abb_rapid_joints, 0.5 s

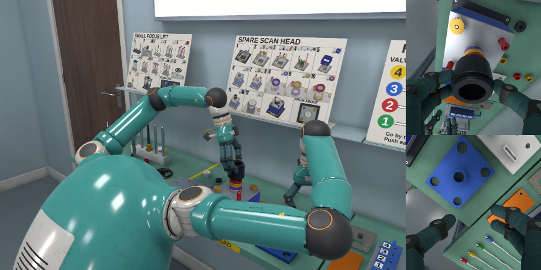R joints 133 120 -73 119 -65 107 -103, 369 -418 154, 1 0 -100, 71 -71 1, 48, tips 0 -33 145, 12 32 147, -12 32 146. L joints 153 34 -73 93 -66 79 112, 390 -161 208, 8 -32 -94, 97 26 0, 50, tips 0 34 145, 12 -34 146, -12 -33 146. Torso joints 279. Base. Camera -390 -673 651, 72 61 -34, 65 -76 0
T_ROB_R: MoveAbsJ [133.1,119.7,-73.0,118.5,-65.4,107.3,-102.6], vmax, fine, tool0;
T_ROB_R: g_MoveTo 47.6;
T_ROB_R: Set_thumb [0.0,-33.0,145.1];
T_ROB_R: Set_index [11.5,31.7,146.5];
T_ROB_R: Set_middle [-11.5,31.8,146.5];
T_ROB_L: MoveAbsJ [153.2,33.7,-73.1,93.5,-65.9,78.7,112.1], vmax, fine, tool0;
T_ROB_L: g_MoveTo 50.1;
T_ROB_L: Set_thumb [0.0,33.6,145.1];
T_ROB_L: Set_index [11.5,-33.7,146.2];
T_ROB_L: Set_middle [-11.5,-33.5,146.4];
Set_torso [278.9];
Set_base [0.0,0.0,0.0];

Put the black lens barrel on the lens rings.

T_ROB_R: g_MoveTo 47.8;
T_ROB_R: Set_thumb [0.0,-33.2,145.2];
T_ROB_R: Set_middle [-11.5,31.5,146.5];
T_ROB_L: MoveAbsJ [152.4,33.6,-74.0,94.9,-67.2,77.6,112.8], vmax, fine, tool0;
T_ROB_L: g_MoveTo 35.2;
T_ROB_L: Set_thumb [0.0,11.2,139.0];
T_ROB_L: Set_index [11.5,-15.8,142.3];
T_ROB_L: Set_middle [-11.5,-15.7,142.4];
